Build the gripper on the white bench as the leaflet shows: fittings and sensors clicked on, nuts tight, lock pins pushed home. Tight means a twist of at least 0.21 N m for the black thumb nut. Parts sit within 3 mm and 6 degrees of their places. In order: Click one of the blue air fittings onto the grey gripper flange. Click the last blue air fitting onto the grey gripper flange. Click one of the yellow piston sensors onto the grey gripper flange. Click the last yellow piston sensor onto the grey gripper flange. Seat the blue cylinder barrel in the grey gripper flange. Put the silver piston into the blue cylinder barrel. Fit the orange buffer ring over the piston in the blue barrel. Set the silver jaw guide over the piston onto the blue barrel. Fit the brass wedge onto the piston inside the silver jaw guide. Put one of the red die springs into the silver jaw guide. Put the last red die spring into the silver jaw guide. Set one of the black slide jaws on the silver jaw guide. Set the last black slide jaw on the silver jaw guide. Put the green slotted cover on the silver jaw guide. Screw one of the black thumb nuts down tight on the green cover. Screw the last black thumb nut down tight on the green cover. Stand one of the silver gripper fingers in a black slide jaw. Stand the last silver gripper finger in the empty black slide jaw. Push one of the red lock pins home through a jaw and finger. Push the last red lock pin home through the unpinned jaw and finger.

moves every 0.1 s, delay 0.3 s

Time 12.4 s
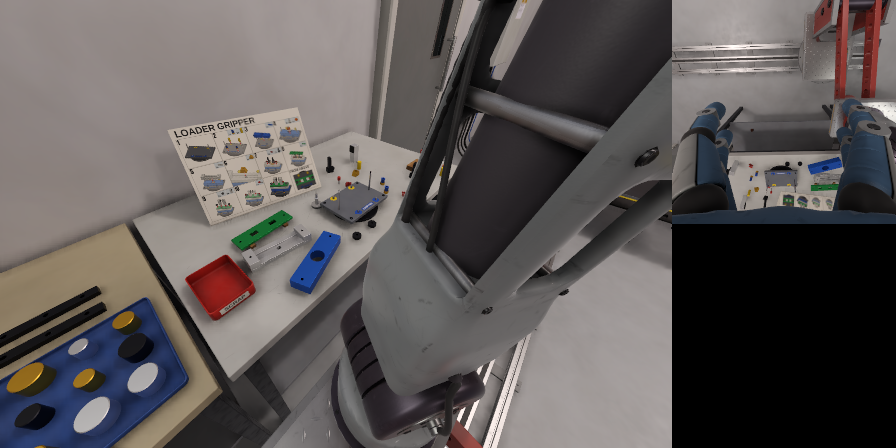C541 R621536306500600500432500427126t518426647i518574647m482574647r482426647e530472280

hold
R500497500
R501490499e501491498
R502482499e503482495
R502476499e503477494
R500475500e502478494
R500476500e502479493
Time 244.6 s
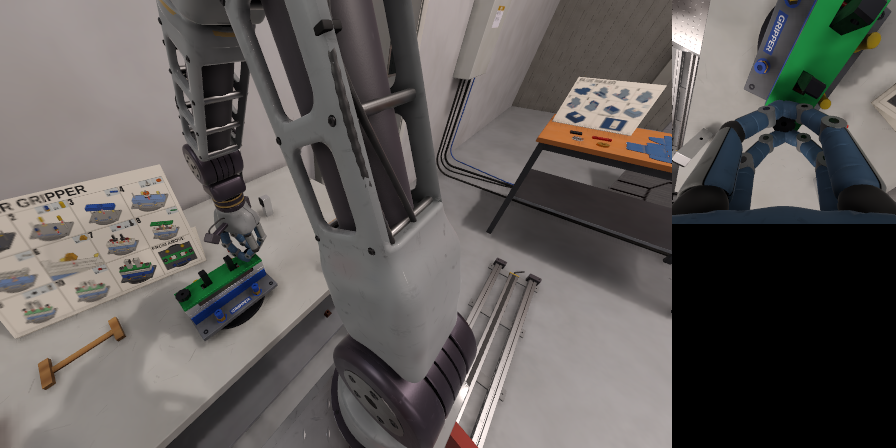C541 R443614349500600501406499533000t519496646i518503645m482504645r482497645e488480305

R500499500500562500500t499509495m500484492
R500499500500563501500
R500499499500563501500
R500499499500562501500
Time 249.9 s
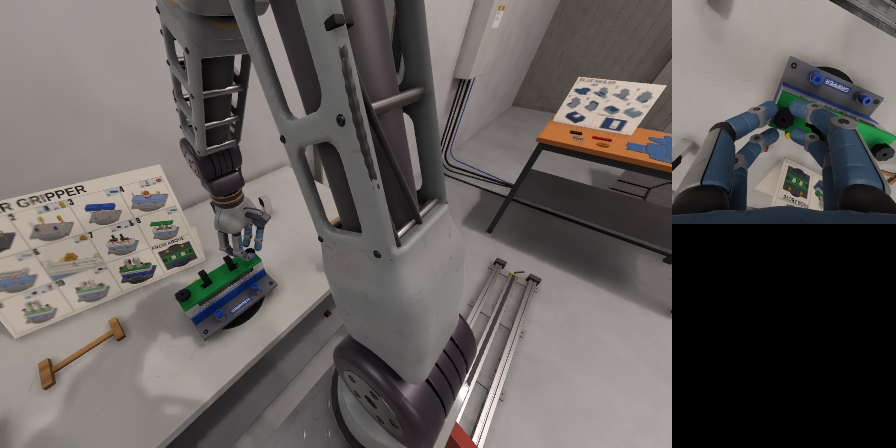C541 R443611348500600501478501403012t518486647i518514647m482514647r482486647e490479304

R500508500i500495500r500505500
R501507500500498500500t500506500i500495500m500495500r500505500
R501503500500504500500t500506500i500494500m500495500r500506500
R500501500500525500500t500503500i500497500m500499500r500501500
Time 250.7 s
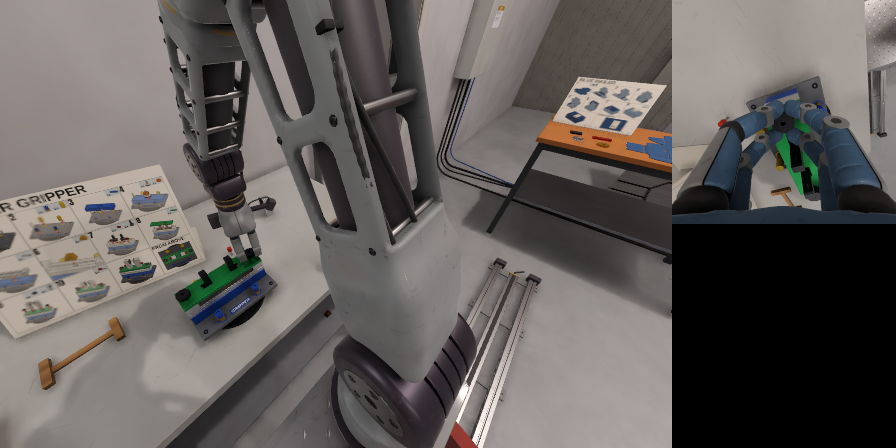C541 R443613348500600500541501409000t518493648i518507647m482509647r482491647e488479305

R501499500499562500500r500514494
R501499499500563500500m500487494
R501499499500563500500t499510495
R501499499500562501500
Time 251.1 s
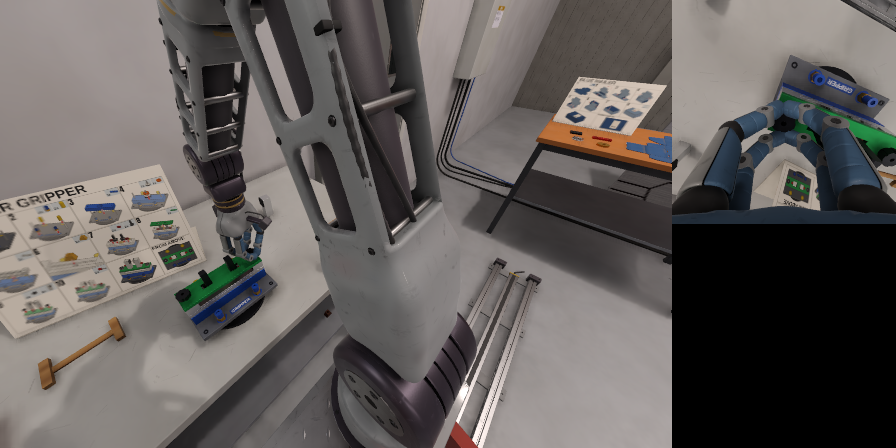C541 R443614349499600501457500410000t519496646i518504645m482504645r482498644e488480305

R501499499499562501500m500486493
R501499499499562501500
R501499500499563501500
R501499500500563500500
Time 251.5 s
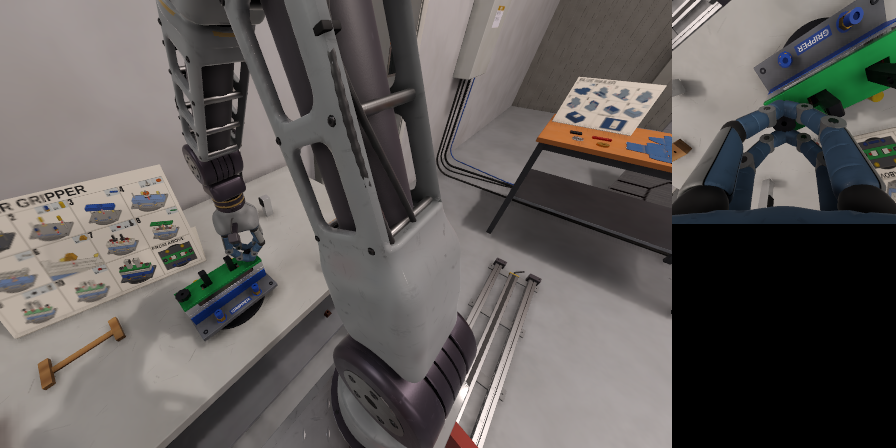C541 R443614349500600501402500478000t519497646i518503645m482504645r482498645e488480305

R501499499500562500500
R500499499500562501500
R500499500500563501500r500512494
R501499500499563501500
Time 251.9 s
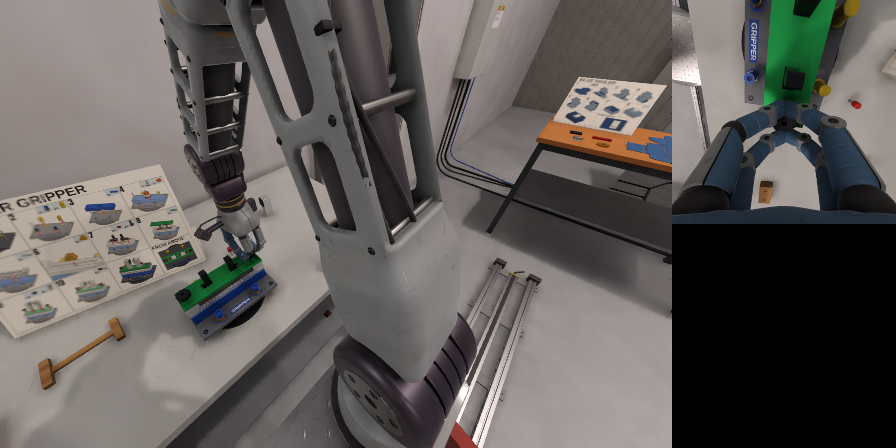C541 R443614349500600501422499563000t519497646i518503645m482505646r482498645e488480305

R501500500499562501500
R501500500500562501500
R501499499500562500500
R501499499499563500500
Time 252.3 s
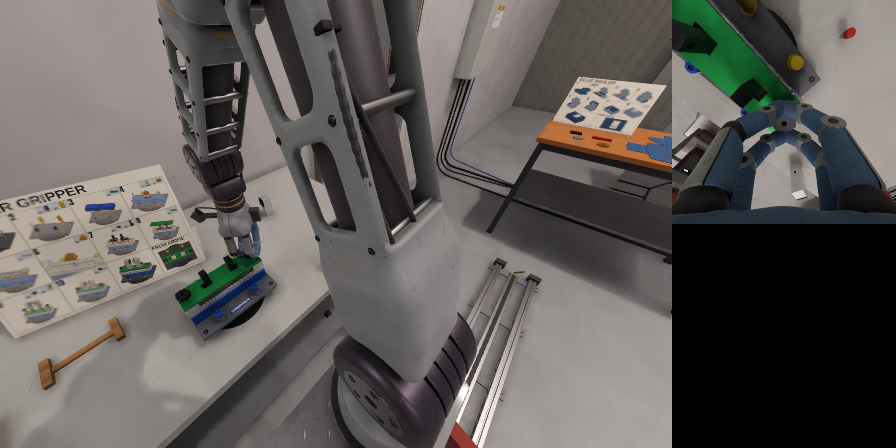C541 R443614349500600501501499600000t519496646i518503645m482505646r482498645e488480305

R501500499499563501500
R501500500500562501500
R500499500500562500500m500486493
R500499500500562500500r500513493
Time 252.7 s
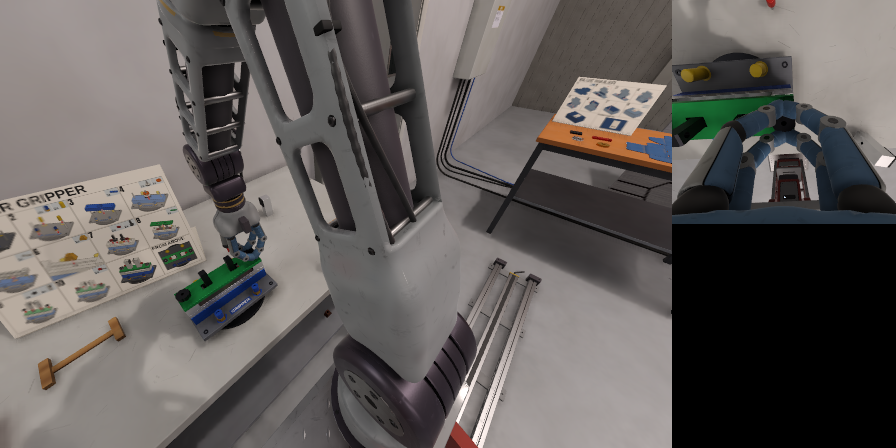C541 R443614349500600500578500562000t519496646i518503645m482504645r482498645e488480305

R500500500500558501500
R500499500500538501500
R500499500500515500500
hold
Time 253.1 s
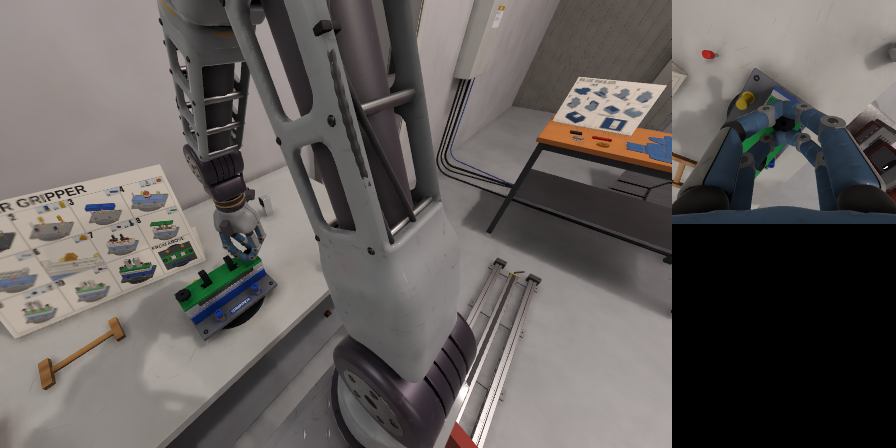C541 R443614348500600501597500477000t519495646i518503645m482504645r482498645e488480305

Rt499508496i500491496m500491496r500508496
R501500500500500500500
Rt499504498i500496498m500495498r500503498
Rt499496500i500505500m500504500r500495501
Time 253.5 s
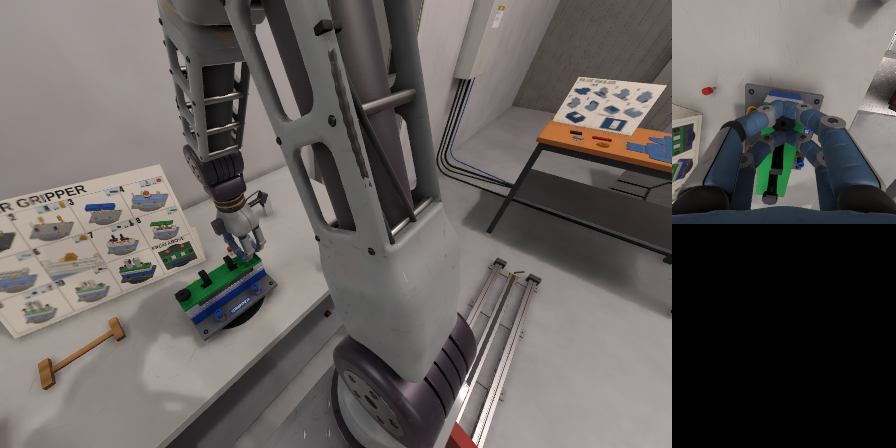C541 R443614348500600501585501447000t519496646i518503645m482504646r482498645e488480305

Rt499491500i500511501m500509501r500489501
Rt499491500i500512501m500511501r500489501
Rt499492500i500512502m500510501r500488502
Rt500497501i500506501m500505501r500491502
Ri500501500m500501500r500496501
R500499500t500501500i500499500m500499500r500501500
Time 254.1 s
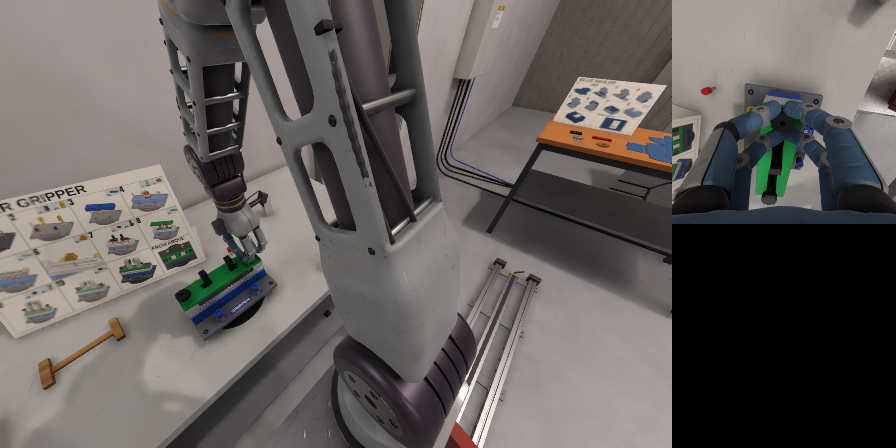C541 R443614348500600501585501447006t519488646i518510646m482510646r482491645e488480305

R500495500
R500491500500496500500
R500493500500475500500
R500497500500452499500
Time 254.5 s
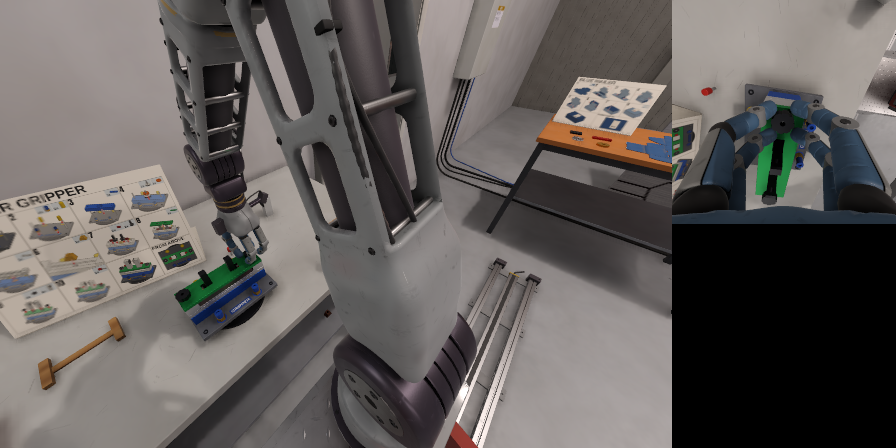C541 R443614348500600501585501447014t518485647i518515647m482515647r482483647e488479305

R500500500500441499500
R500500500500438500500
R500500500500438500500
R500500500501438500500
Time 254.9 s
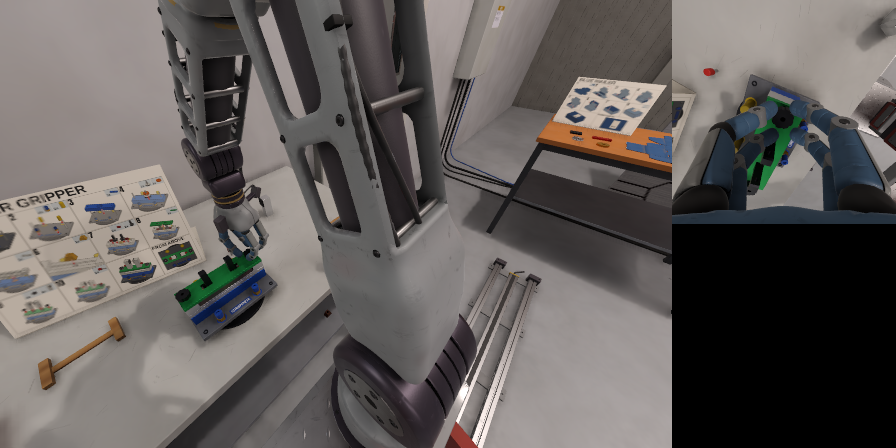C541 R443611349500600501598500478012t518486647i518514647m482514647r482485647e490479304

R500500500501438499500
R500500500500437499500
R500500500500437499500
R500500500500438500500
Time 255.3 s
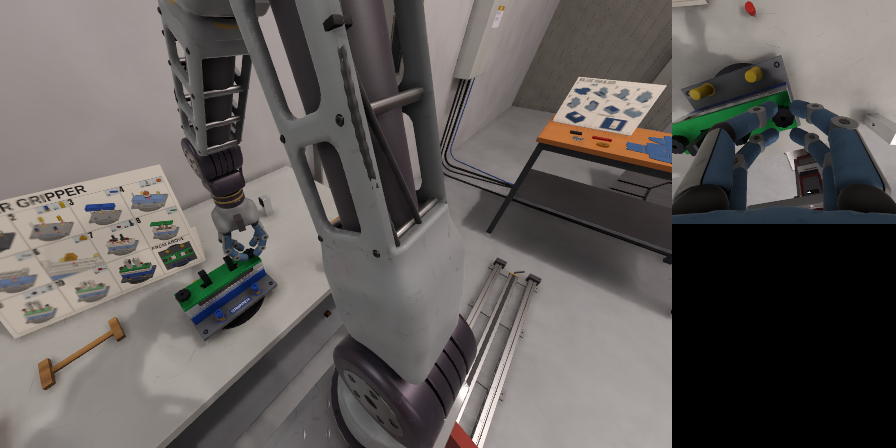C541 R443611349499600501578500562012t518486647i518514647m482514647r482485647e490479304

R500500499500438500500
R500500500500438500500
R500500500501438499500
R500500500501438499500
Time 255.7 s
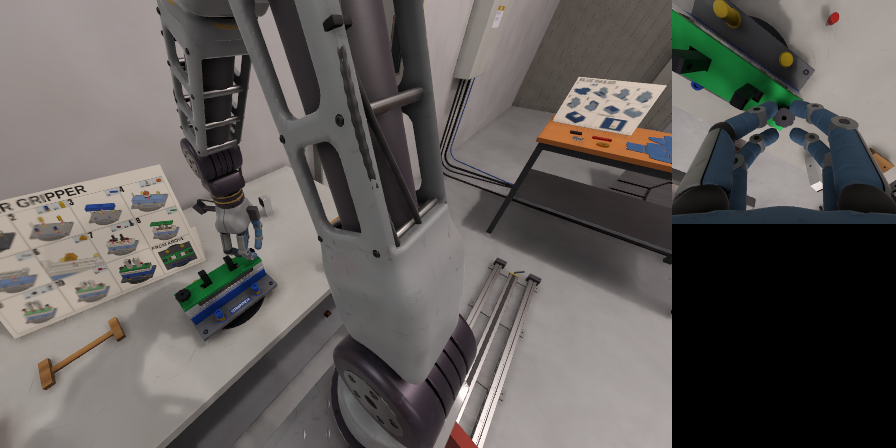C541 R443611348500600501500499600012t518486647i518514647m482514647r482485647e490479304

R500500500500438499500
R500500500500437499500
R500500500500437500500
R500500500500438500500
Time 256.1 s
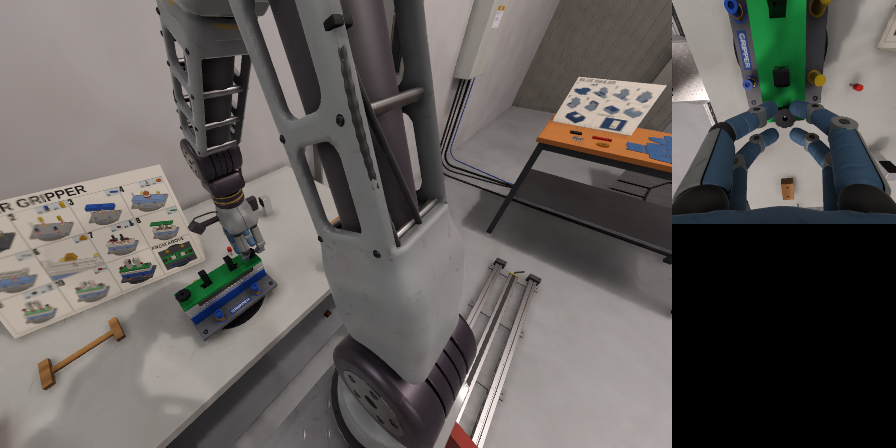C541 R443611348500600501422499562012t518486647i518514647m482514647r482485647e490479304

R500500500500438499500
R500500500501438499500
R500500500501438499500
R500500500500438499500
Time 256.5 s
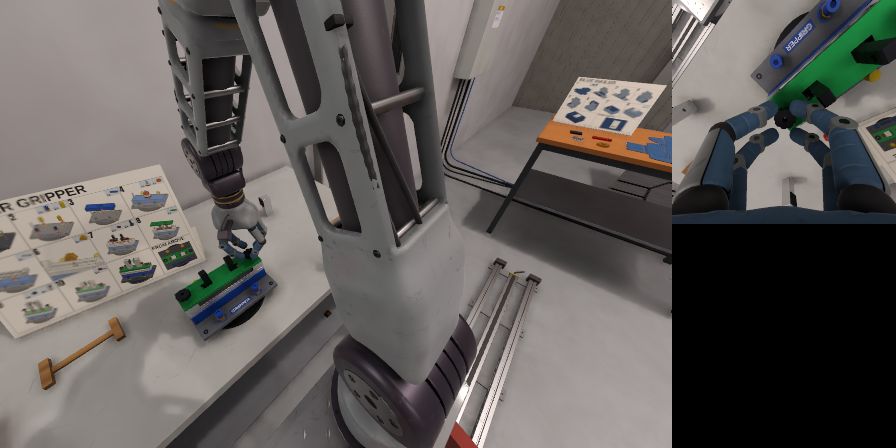C541 R443611348499600501403499477012t518486647i518514647m482514647r482485647e490479304

R499500500500437499500
R500500500500438500500
R500500500500438500500
R500501500500442500500t500502500i500498500m500498500r500502500
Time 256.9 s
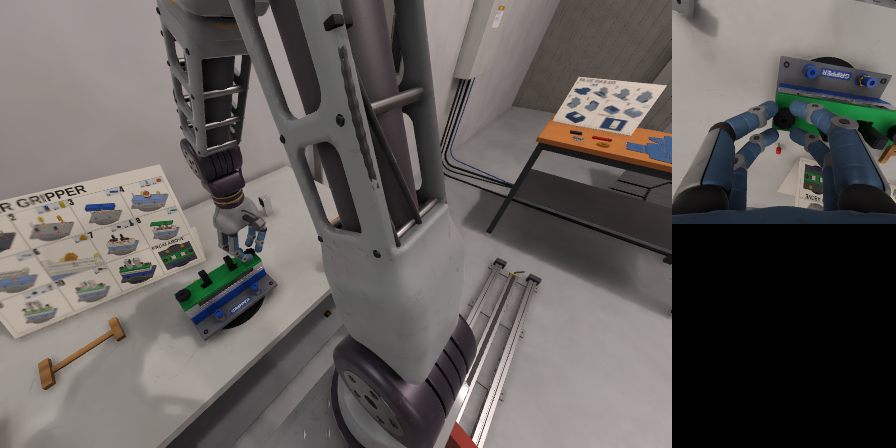C541 R443611348500600501457501410012t518486647i518514647m482514647r482485647e490479304

R500505500501462500500t500505500i500495500m500495500r500505500
R501509500i500495500r500505500
Rt500505500i500495500m500495500r500505500
R500503500500504500500t500505500i500495500m500495500r500501500
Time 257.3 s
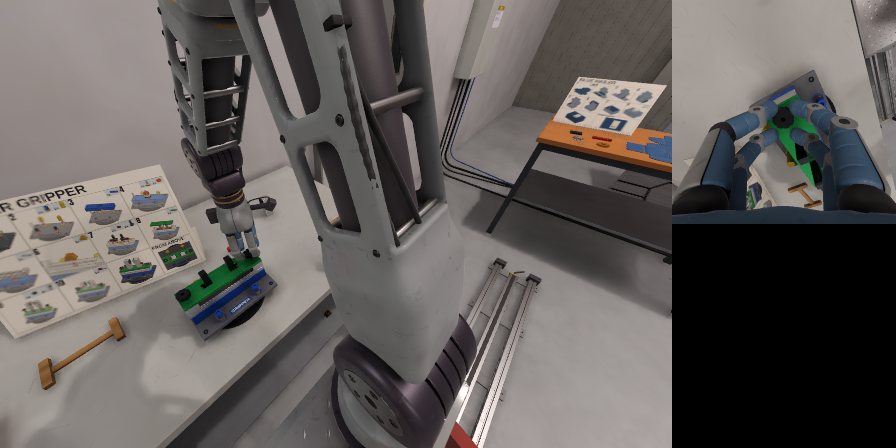C541 R443611348499600500542500409012t518486646i518514647m482514646r482486647e490479304

R500500500500525500500t500505500i500495500m500500499
R500501500499548500500t500502499i500497498m500496498r500505498
R500500500499560500500t500507496i500490495m500488495r500513495
R500500500499562500500t500511494i500484492m500483493r500518492
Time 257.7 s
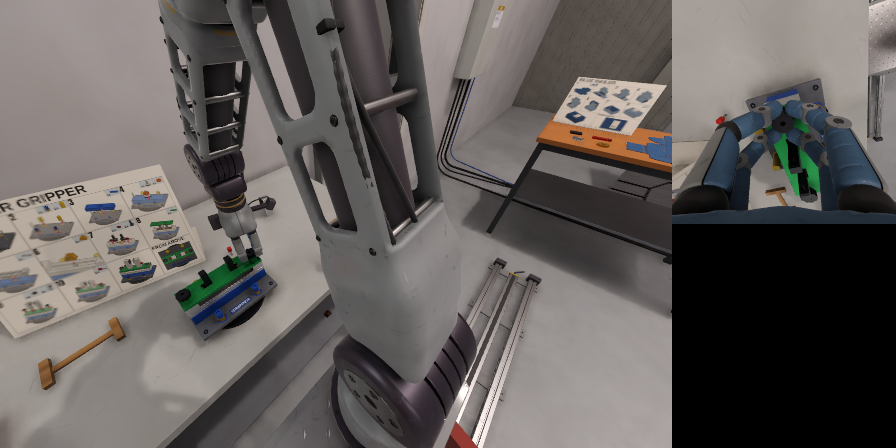C541 R443614348499600501552501414001t518492647i518509647m482510647r482489647e489479305

R501500500500562501500t500512494i500484492m500483492r500517492
R501500500500562501500
R501499500500562500500t500511495
R501500500499563500500
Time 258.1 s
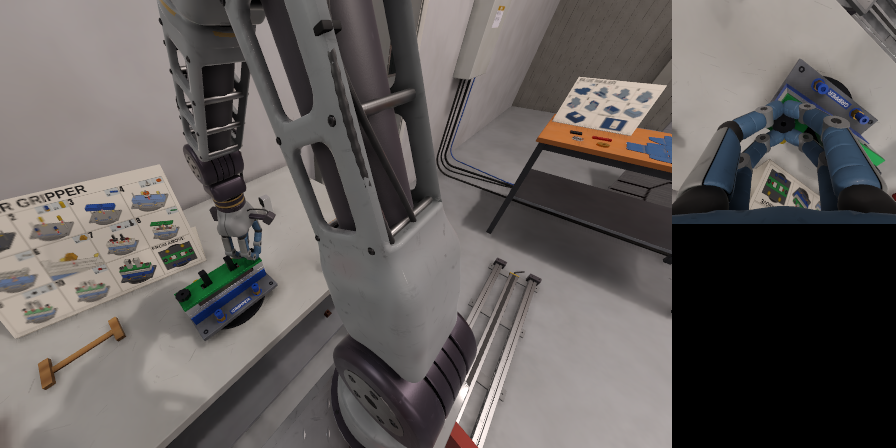C541 R443614348500600500477500403000t519494646i518505646m482506646r482493646e488480305

R501500499499563501500
R501499499500562501500
R501499500500562500500
R501500500499562500500
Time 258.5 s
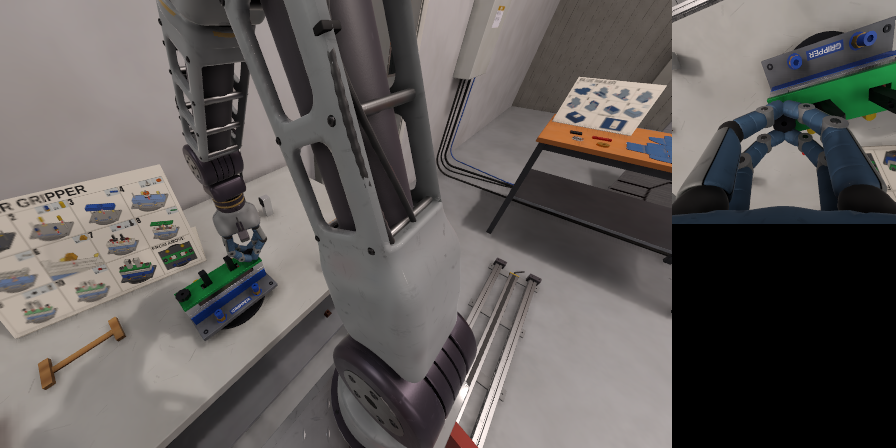C541 R443614349500600501410500457000t519494646i518505646m482506646r482495646e488480305

R501500500499563501500
R501499500500563501500
R501499500500562500500
R501500500500562500500
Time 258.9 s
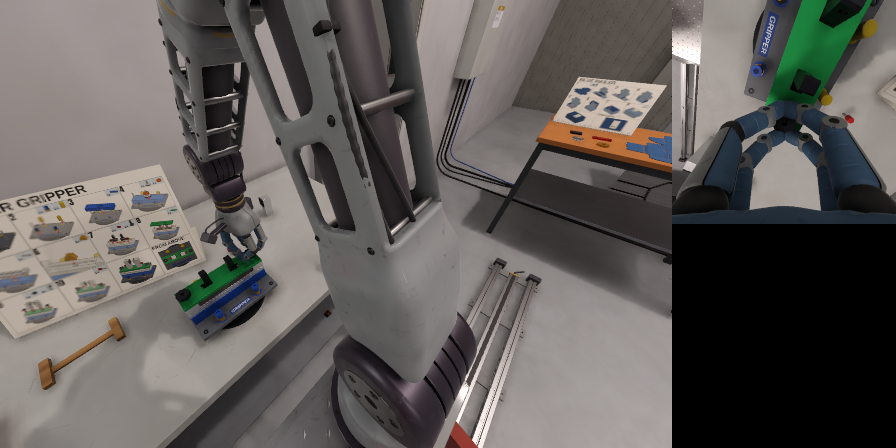C541 R443614349500600501410500543000t519496645i518503645m482506646r482495645e488480306

R501500500500562501500
R501499499500562501500
R501499499499563501500
R501500500499563501500
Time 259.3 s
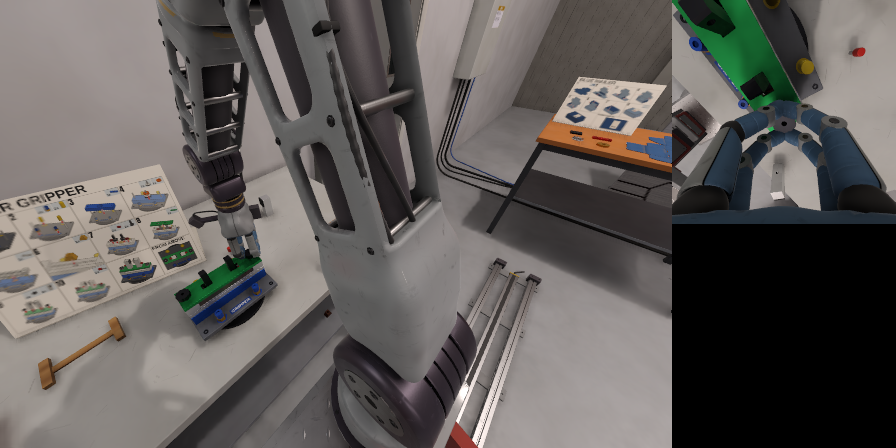C541 R443614349500600501478499598000t519496646i518503645m482506646r482495645e488480306

R501500500500562500500m500484493
R501499499500562500500
R501499499500562501500
R501500499500563501500i500488494
